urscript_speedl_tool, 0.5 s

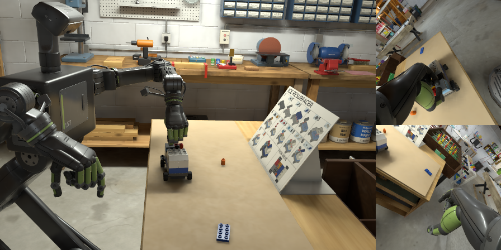R -210 377 627, 1 100 0, 100 -1 3, 49, tips 15 3 125, 15 90 125, 6 43 74, -10 40 66, -22 39 59. L -39 467 1106, 0 100 0, -18 0 98, 0, tips 18 -34 107, 19 -54 108, 7 -44 74, -10 -40 66, -21 -39 59. Base. Camera 563, 2 33 94, 100 -5 0

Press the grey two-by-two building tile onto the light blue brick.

speedl(in_tool([0.000, -0.001, 0.000, 0.00, 0.00, 0.00]), a=5) # right
rq_move(125) # right
set_thumb([0.000, 0.000, 0.000]) # right
set_index([0.000, 0.000, 0.000]) # right
set_middle([0.000, 0.000, 0.000]) # right
set_ring([0.000, 0.000, 0.000]) # right
set_little([0.000, 0.000, 0.000]) # right
speedl(in_tool([0.002, -0.001, 0.029, 0.00, 0.00, 0.00]), a=5) # left
rq_move(255) # left
set_thumb([0.000, -0.012, -0.001]) # left
set_index([0.000, 0.000, 0.000]) # left
set_middle([0.000, 0.000, 0.000]) # left
set_ring([0.000, 0.000, 0.000]) # left
set_little([0.000, 0.000, 0.000]) # left
set_base([0.000, 0.000, 0.000])
